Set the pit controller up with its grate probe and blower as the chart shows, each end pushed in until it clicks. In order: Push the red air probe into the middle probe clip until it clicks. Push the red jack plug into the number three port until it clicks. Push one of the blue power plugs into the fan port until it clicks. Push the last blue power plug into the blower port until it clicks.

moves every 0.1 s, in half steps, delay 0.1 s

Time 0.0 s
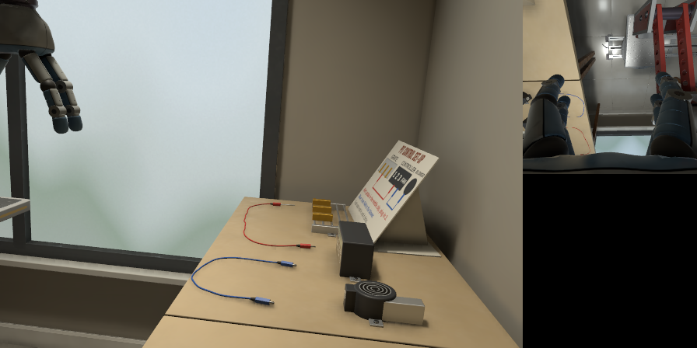C511 R415510404501600500401501511126t518426647i518574647m482574647r482426647e350414465

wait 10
B500496497
B500485490
B500469479
B500453470
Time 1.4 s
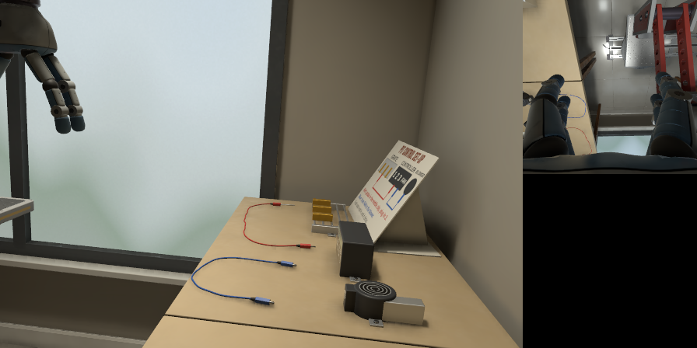C511 R420510401501600500401501514126t518426647i518574647m482574647r482426647e356414464

B501443462
B503437459
B505437458
B507442461
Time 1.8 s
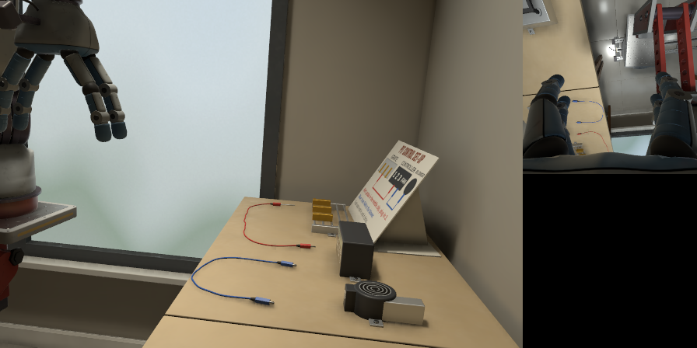C511 R441511389501600500403501525126t518426647i518574647m482574647r482426647e385414458

B507451467
B505464476
B503480486
hold
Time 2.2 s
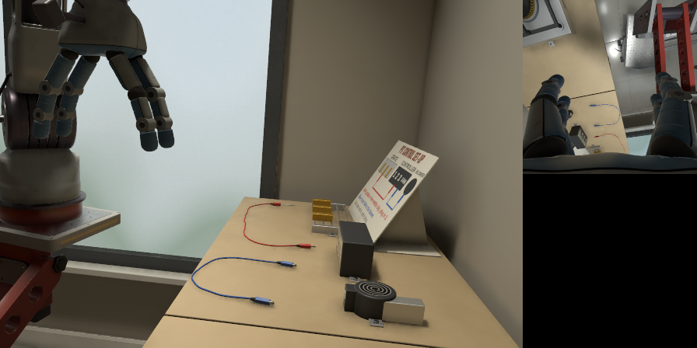C511 R454511381500600500405500532126t518426647i518574647m482574647r482426647e403414454

hold
hold
hold
hold
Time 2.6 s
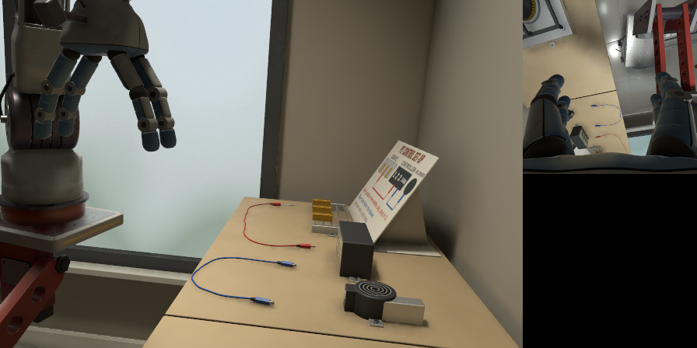C511 R454510381500600500405501532126t518426647i518574647m482574647r482426647e403414454

hold
R502510504e503512505
R503528505e507530510
R503544505e511546513
R500546500e512550512
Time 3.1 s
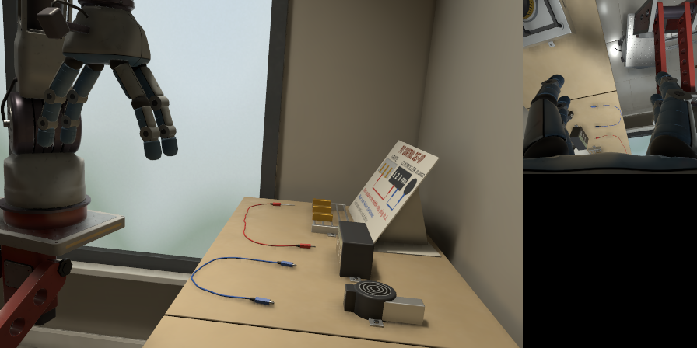C511 R454515382501600500405501532126t518426647i518574647m482574647r482426647e404418455

R498538496e511544508
R497522495e506528504
R499506494
hold
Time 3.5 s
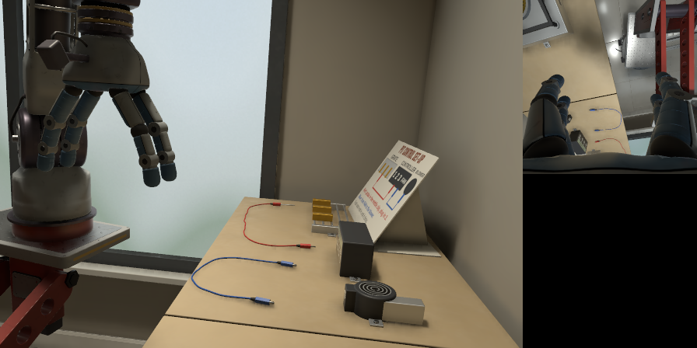C511 R454520381500600500405501532126t518426647i518574647m482574647r482426647e406425456

hold
hold
R503506521500488500500t500501500
R507512541500476500500t500504500i500496500m500496500r500504500
R513518567500462500500t500507500i500493500m500493500r500507500
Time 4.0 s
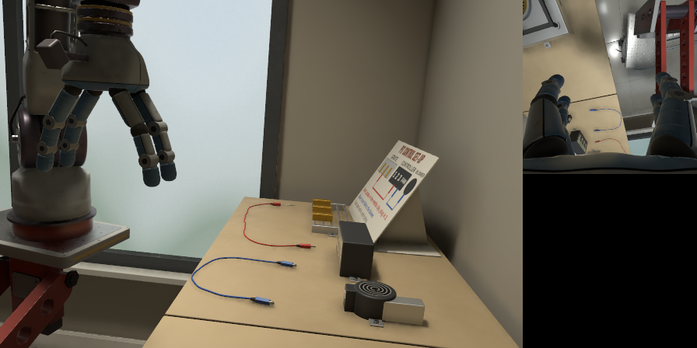C511 R454521382500600500404501530126t518426647i518574647m482574647r482426647e406424457

R518522582500454500500t500509500i500490500m500490500r500510500
R521526599500444500500t500510500i500490500m500490500r500510500
R523530607502438499500t500508500i500490500m500490500r500510500
R525530610502434499500t500507500i500490500m500490500r500510500
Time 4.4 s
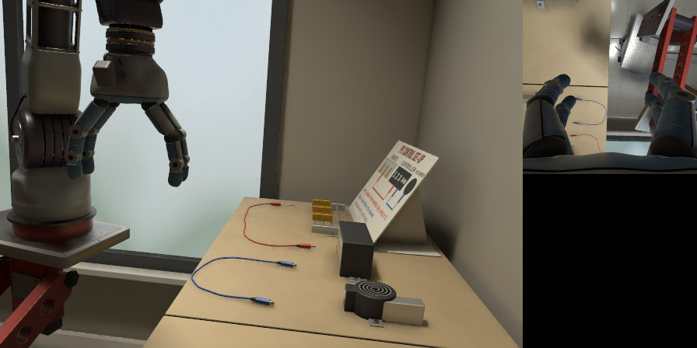C511 R458525397500600499400500499110t518437647i518563647m482563647r482437647e403422465

R526530612502434499500t500505500i500489500m500489500r500511500
R524530613503436501500t500506500i500489500m500489500r500511500
R523530611503436501500t500506500i500489498m500489498r500511498
R523530611502436499500t500507499i500489493m500489493r500511493
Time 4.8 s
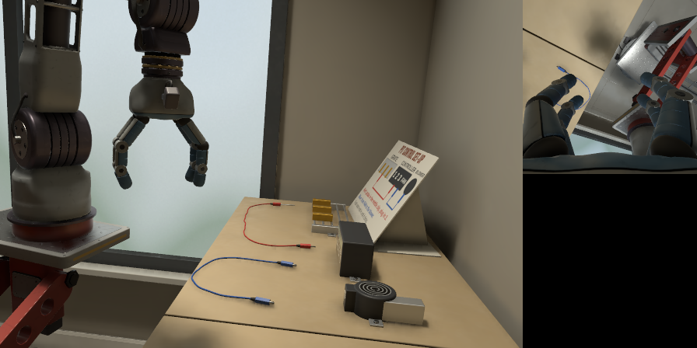C511 R463531420500600500410500455089t518445647i518550647m482550647r482450647e400421473

R523530611502436499500t500508500i500489489m500489489r500511489
R523530611502436499500t500509496i500490486m500490486r500510486
R525530610502436499500t500509493i500491490m500491490r500509490
R526530612502434499500t500509490i500491495m500491495r500509495
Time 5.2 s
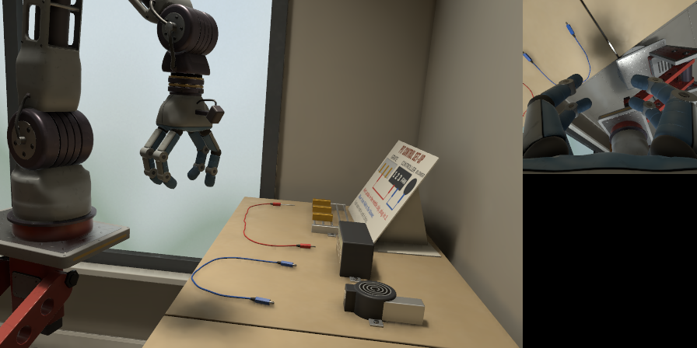C511 R468538445500600500443500418060t518457645i518533634m482533634r482467634e398421477

R526530612502434499500t500509488i500490498m500490498r500510498
R526530612503436501500t500509491i500494500m500494500r500506500
R525530610503436501500t500509495i500495500m500495500r500505500
R528530611503436501500t500507498i500497500m500497500r500503500
